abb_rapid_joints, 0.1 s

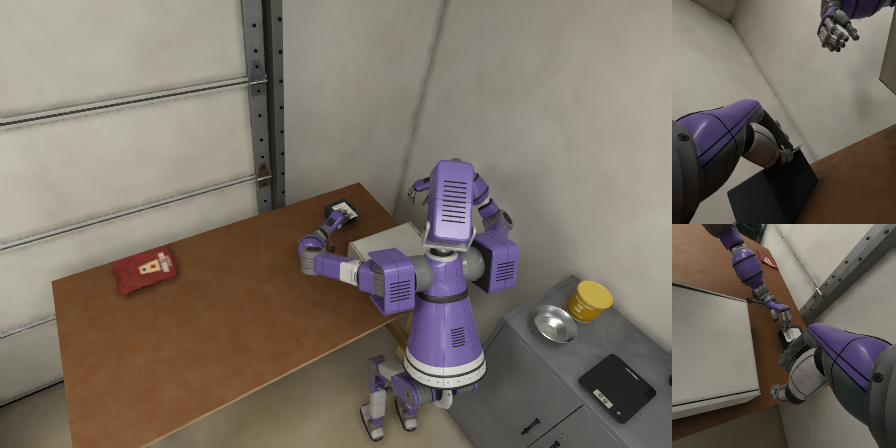R joints 93 45 -39 101 90 -89 -19, 516 -155 252, 0 0 -100, 41 91 0, 30, tips 15 24 124, 21 69 125, 4 69 125, -12 70 122. L joints 90 41 -98 60 42 49 34, 646 123 81, 52 -69 -50, -30 40 -87, 0, tips 15 -41 124, 21 -53 125, 5 -54 125, -12 -53 122. Torso joints 408. Base. Camera -625 645 1390, 67 -25 -70, -28 -96 8
T_ROB_R: MoveAbsJ [92.9,45.3,-38.9,100.6,89.5,-89.3,-18.9], vmax, fine, tool0;
T_ROB_R: g_MoveTo 29.9;
T_ROB_R: Set_thumb [15.0,24.3,124.3];
T_ROB_R: Set_index [20.9,69.4,125.1];
T_ROB_R: Set_middle [4.4,69.0,125.2];
T_ROB_R: Set_ring [-12.1,69.7,121.5];
T_ROB_L: MoveAbsJ [90.4,41.0,-98.2,60.3,42.0,49.4,34.2], vmax, fine, tool0;
T_ROB_L: g_MoveTo 0.0;
T_ROB_L: Set_thumb [15.2,-40.9,123.7];
T_ROB_L: Set_index [21.0,-53.0,125.2];
T_ROB_L: Set_middle [4.6,-53.9,124.6];
T_ROB_L: Set_ring [-12.4,-52.6,121.7];
Set_torso [407.5];
Set_base [0.0,0.0,0.0];

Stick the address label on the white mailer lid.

T_ROB_R: MoveAbsJ [93.0,45.3,-38.9,100.8,89.5,-89.3,-18.8], vmax, fine, tool0;
T_ROB_R: Set_thumb [15.1,24.0,124.7];
T_ROB_R: Set_middle [4.3,68.9,125.2];
T_ROB_R: Set_ring [-12.1,69.7,121.6];
T_ROB_L: MoveAbsJ [90.9,41.5,-98.3,61.2,41.7,49.2,35.1], vmax, fine, tool0;
T_ROB_L: Set_thumb [16.3,-52.4,119.6];
T_ROB_L: Set_index [19.9,-45.1,122.2];
T_ROB_L: Set_middle [4.7,-50.4,122.9];
T_ROB_L: Set_ring [-11.8,-49.3,120.5];
Set_base [-0.2,0.0,0.0];
